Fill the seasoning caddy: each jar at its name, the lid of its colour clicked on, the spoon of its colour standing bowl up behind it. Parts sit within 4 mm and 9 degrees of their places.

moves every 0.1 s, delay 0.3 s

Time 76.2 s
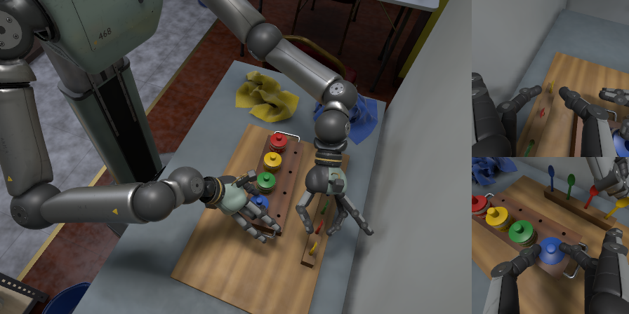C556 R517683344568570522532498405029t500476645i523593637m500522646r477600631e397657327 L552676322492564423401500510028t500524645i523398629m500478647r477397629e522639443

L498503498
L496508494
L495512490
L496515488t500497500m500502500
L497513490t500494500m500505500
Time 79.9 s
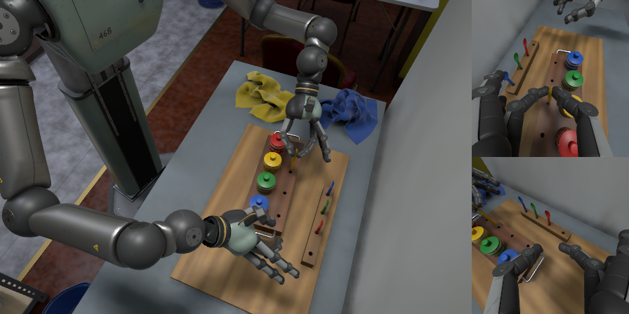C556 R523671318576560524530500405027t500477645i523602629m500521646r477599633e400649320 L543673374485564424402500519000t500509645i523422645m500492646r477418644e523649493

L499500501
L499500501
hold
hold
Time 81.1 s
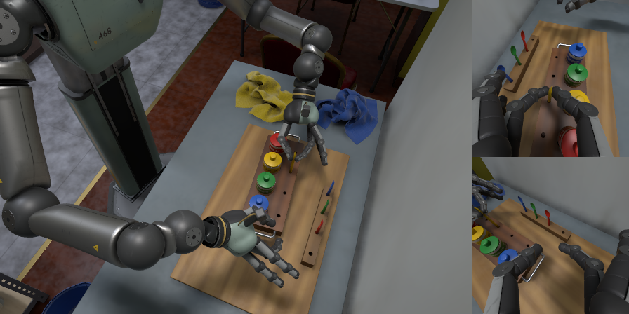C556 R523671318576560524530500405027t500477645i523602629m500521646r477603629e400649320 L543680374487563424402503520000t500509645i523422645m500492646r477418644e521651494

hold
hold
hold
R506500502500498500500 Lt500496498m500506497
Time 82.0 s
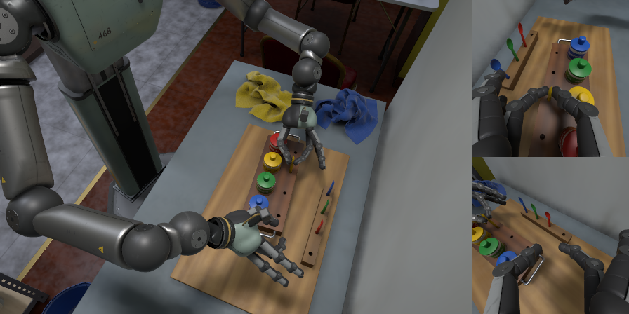C556 R528672319575561527534500406027t500477645i523602629m500521646r477603629e408647320 L543683374487563424402503520002t500510645i523422645m500491647r477418644e520652494

R525504508499492501500 Lt500505500i500498499m500495500r500499499
R518503506500495501500 L498499501t500507500i500488494m500493500r500489493
R511502504500497500500 Li500483491m500494500r500484490
R507501502500498500500 Li500484490r500487491
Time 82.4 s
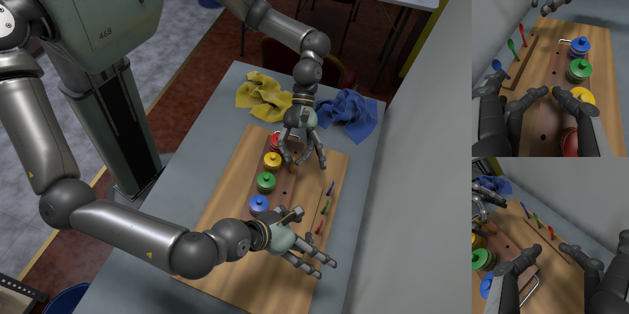C556 R545675324568562539549500413027t500477645i523602629m500521646r477603629e426639321 L543683374487563424402503520006t500512645i523422645m500489647r477418644e520652494

R503500502 Li500487491r500489492
R501498501 Li500491493
Li500493495r500496497
R499499500 Li500497497r500496496
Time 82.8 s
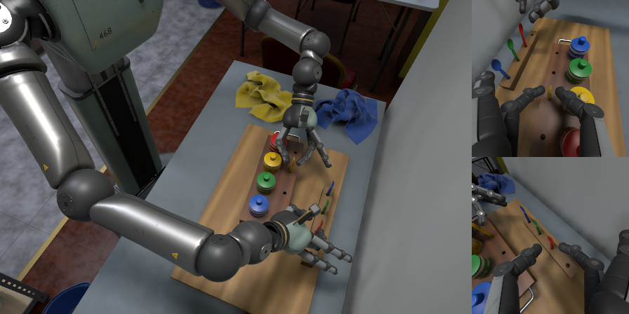C556 R549676325566562541553500415027t500477645i523602629m500521646r477603629e432635322 L543683374487563424402503520017t500518645i523406636m500483647r477404635e520652495

hold
Li500498498
Li500496496
Li500496496r500499499
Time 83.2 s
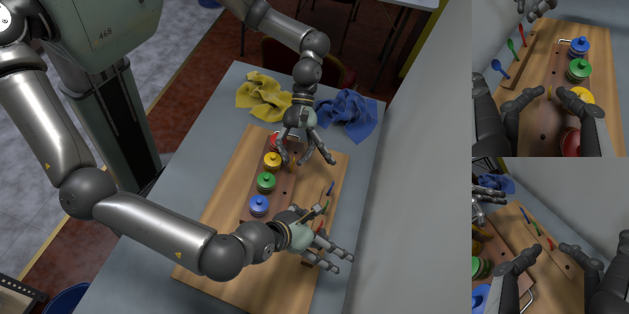C556 R549676325566562541552501415027t500477645i523602629m500521646r477603629e433635323 L543683374487563424402503520018t500518645i523399631m500483647r477400631e520652495

R499500501
R501503503 Li500496496
R504507505499499500500 Li500496496
R507511507
R509513508500500500500t500502500m500499500
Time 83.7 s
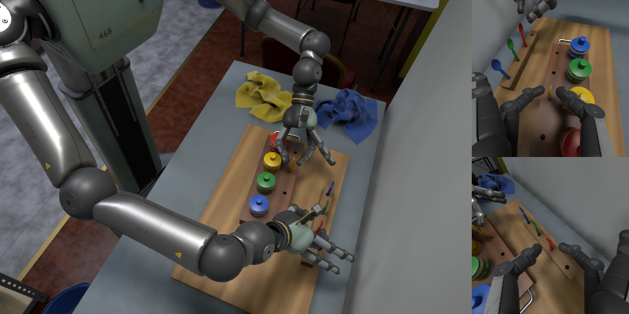C556 R550677325566562541552500415027t500477645i523602629m500521646r477603629e433635323 L543683374487563424402503520018t500518645i523400632m500483647r477398629e520652495

R508512506t500505500m500496500
R505507505t500505500
R502503502t500505500m500496500
R500501502t500505500m500496500
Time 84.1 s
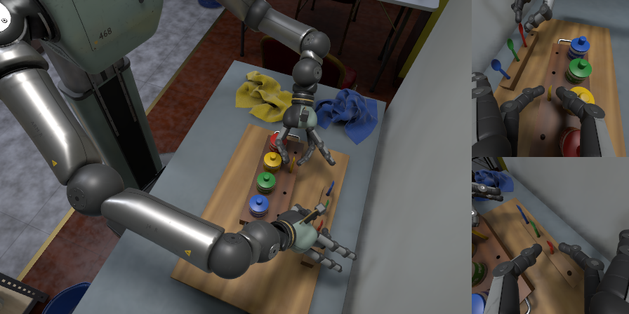C556 R553682328566563542553500415026t500478645i523602629m500521646r477603629e437635326 L543683374487563424402503520018t500518645i523400632m500483647r477398629e520652495

Rt500505500m500496500
Rt500505500m500496500
Rt500505500m500496500
Rt500505500m500496500
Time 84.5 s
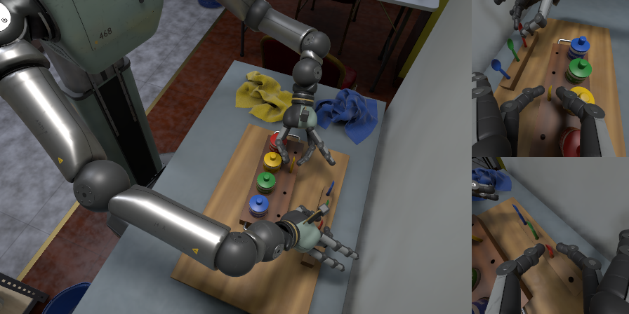C556 R555684329566562541553500415014t500484645i523602629m500515646r477603629e438635327 L543683374487563424402503520018t500518645i523400632m500483647r477398629e520652495

Rt500505500m500496500
Rt500505500m500496500
Rt500505500m500495500
Rt500502499m500497499r500499501
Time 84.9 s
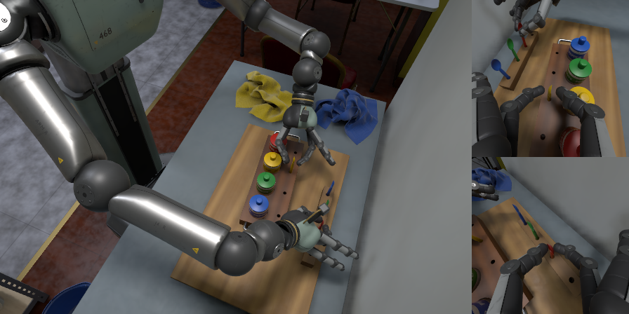C556 R555684329566563541553500415005t500489645i523602629m500511646r477603629e438635327 L543683374487563424402503520018t500518645i523400632m500483647r477398629e520652495

R498498500t500505497i500497502m500492496r500496504 L499498501
R499493500t500508495i500495504m500487493r500494505 L500492503
R499484501i500494505r500494505 L501485507
R499473502t500509496i500494505m500488495r500494505 L503476514500498500500
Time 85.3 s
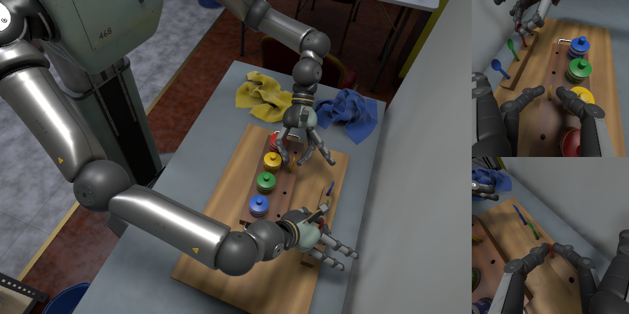C556 R555684329566563541553500415002t500491646i523602629m500510647r477603629e438635326 L543683374487563424402503520018t500518645i523400632m500483647r477398629e520652495

R498466505500499500500i500494505r500494505 L506471520500496500500t500502500m500499500
R497471519500495500500t500508497i500493505r500494505 L513475527499490500500t500505500m500496500
R495483535500490500500i500493504r500494504 L519484531498484501500
R494492547500486500500i500493504r500496503 L522489533497482501500
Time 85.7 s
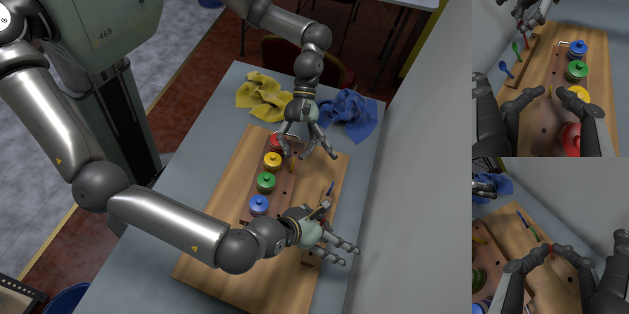C556 R555674329566563542553500415000t500491644i523595635m500509646r477596635e438633325 L545674380489563423401503516018t500519645i523400632m500483647r477398629e522648499

R494497551501485500500i500493504r500497502 L523489533497482500500m500498500
R494500552501485499500i500494503r500497502 L520490529497483500500
R493500550500486499500i500494503r500499501e511498508 L517491524498485501500
R492500551500485500500i500495503r500499501e511492505 L513493519499488500500
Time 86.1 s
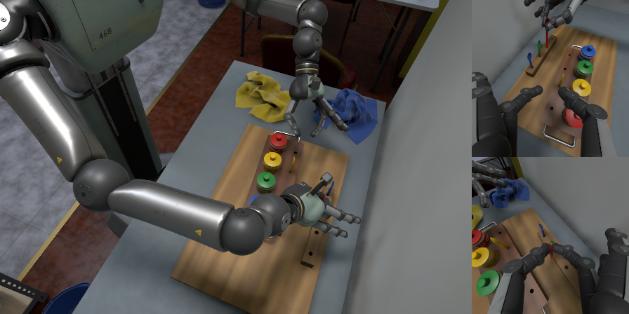C556 R553670345559563551566500424000t500491645i523588640m500509646r477590639e441633328 L553669392506561421400502495026t500523645i523400632m500479647r477398629e517647514

R493499550500485500500e512488505 L509494514499491500500
R494500548501486500500i500496502r500500499e513486505 L506497509499494500500
R494499545500487500500e514483504 L503497506499497500500
R494500537500489500500r500499500e513487506 L501498503500498500500
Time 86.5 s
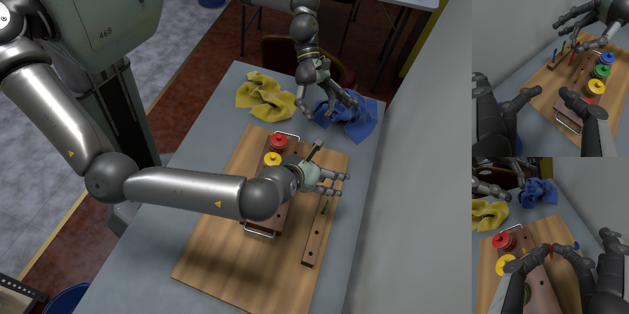C556 R550670370545563564582500443000t500492645i523581643m500509646r477588641e445632330 L562665403522559422404501473027t500523645i523400632m500478647r477398629e512645522

R495500529501492499500i500499501r500495503e512492507 L500498501
R496502521501494499500r500493504e509494506
R497504513500496500500e507494505
R498505506
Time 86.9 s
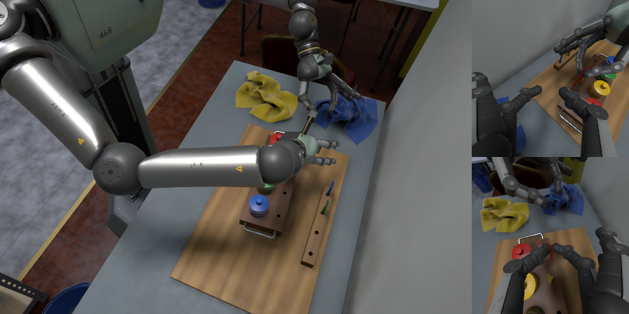C556 R548671386534563570590500456000t500492645i523578645m500509646r477587640e449627332 L563665404525558423405501470027t500523645i523400632m500478647r477398629e512645523

R498504502
R498502501r500498501 L498499500
hold
R498499500
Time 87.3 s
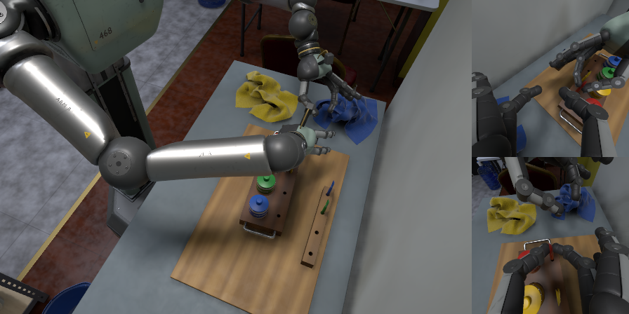C556 R547673390531563572592500460000t500492645i523578645m500509646r477581644e451626334 L563665404525559423405501470027t500523645i523400632m500478647r477398629e512645523

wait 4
R498499499
L498499499
R498499499
hold
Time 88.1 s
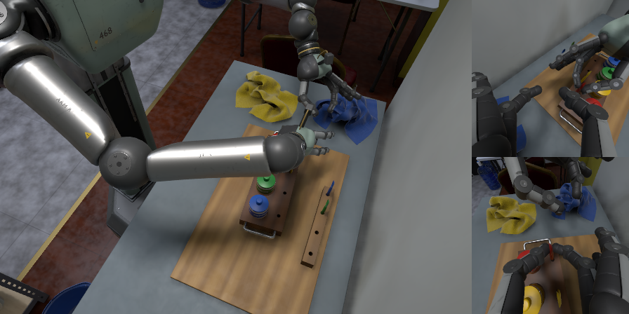C556 R547674391531563572592500460000t500492645i523578645m500509646r477580645e451626334 L563665404525559423405501470027t500523645i523400632m500478647r477398629e512645523

hold
hold
R498503501499500498500
R497507501499500497500
R497509500499500498500
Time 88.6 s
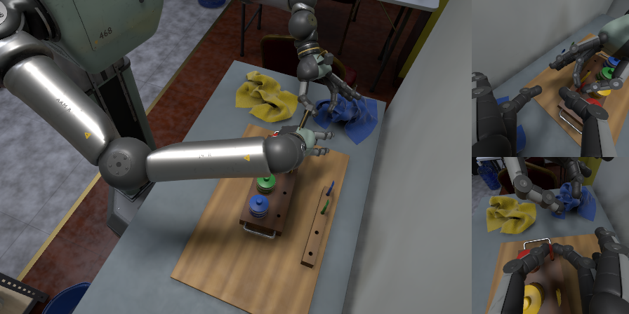C556 R547674390531563572592500460000t500492645i523578645m500509646r477580645e451626333 L563665404525559423405501470027t500523645i523400632m500478647r477398629e512645523

R497509500
R498512500
R499515500
R499512500
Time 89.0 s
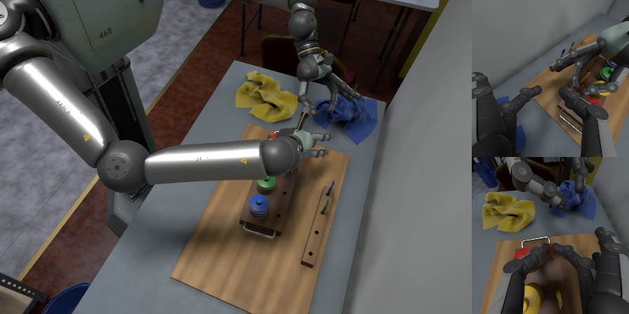C556 R547677391533563571592497460000t500492645i523578645m500509646r477580645e449629333 L563665404525559423405501470027t500523645i523400632m500478647r477398629e512645523

R498506500
hold
hold
Rt500506497m500490496
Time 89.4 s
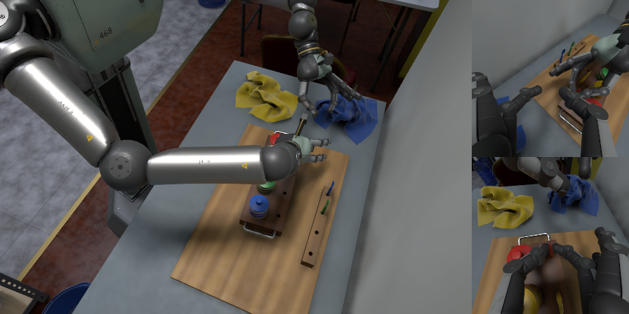C556 R547682391533563571592497460000t500492645i523578645m500509646r477580645e449630335 L563665404525559423405501470027t500523645i523400632m500478647r477398629e512645523

R498499500t500502499m500497499
Rt500499500m500501500
hold
Rt500499500m500501500
Rt500499500
Rt500497500m500503500
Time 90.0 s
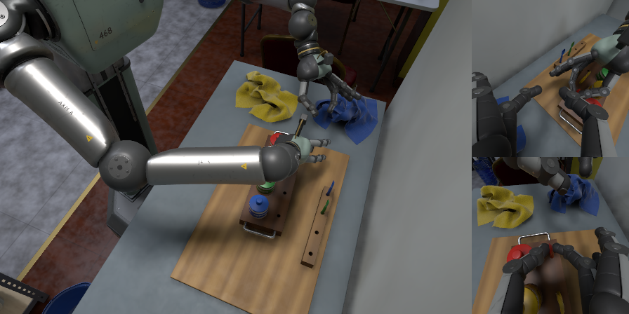C556 R547682391533563571592497460004t500490645i523578645m500511646r477580645e449630335 L563665404525559423405501470027t500523645i523400632m500478647r477398629e512645523

Rt500491500i500508496m500507500r500508496
Rt500492500i500514492r500514492
R498497500i500516491m500504500r500517489
R497492497i500515490m500501500r500514490
R496485494i500512491 L499499499
R492477488500501500500i500508493r500507494 L499501493500502500500
